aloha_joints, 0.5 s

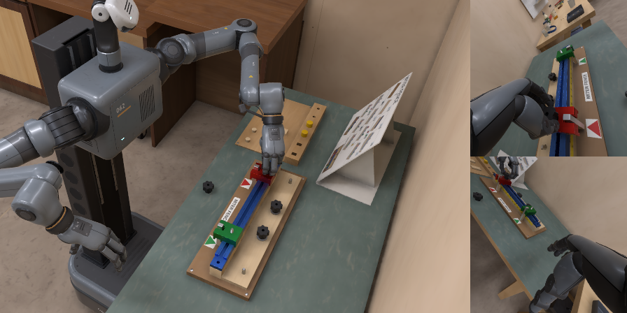R joints -48 63 68 139 103 -78 -9, 338 -421 182, 0 0 -100, 91 42 0, 96, tips 17 -13 122, 29 106 123, 6 107 125, -18 107 121. L joints 55 80 -52 129 83 -53 11, 518 128 113, 1 0 -100, -61 79 -1, 27, tips 18 -25 124, 25 -67 124, 6 -69 124, -13 -41 58. Torso joints 626. Camera 907 -858 1179, -32 64 -70, 86 50 6
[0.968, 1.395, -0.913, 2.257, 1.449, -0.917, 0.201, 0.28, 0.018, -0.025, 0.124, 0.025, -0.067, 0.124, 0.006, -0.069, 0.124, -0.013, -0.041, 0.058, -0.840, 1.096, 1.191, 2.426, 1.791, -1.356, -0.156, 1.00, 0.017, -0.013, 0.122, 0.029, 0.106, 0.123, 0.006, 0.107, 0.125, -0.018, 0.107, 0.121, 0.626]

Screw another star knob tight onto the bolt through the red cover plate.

[1.031, 1.242, -0.852, 1.973, 1.945, -1.165, -0.665, 0.13, 0.017, -0.038, 0.120, 0.025, -0.062, 0.123, 0.006, -0.063, 0.123, -0.013, -0.042, 0.057, -0.843, 1.101, 1.189, 2.423, 1.791, -1.351, -0.156, 1.00, 0.017, -0.013, 0.122, 0.029, 0.106, 0.124, 0.006, 0.107, 0.125, -0.018, 0.107, 0.121, 0.626]
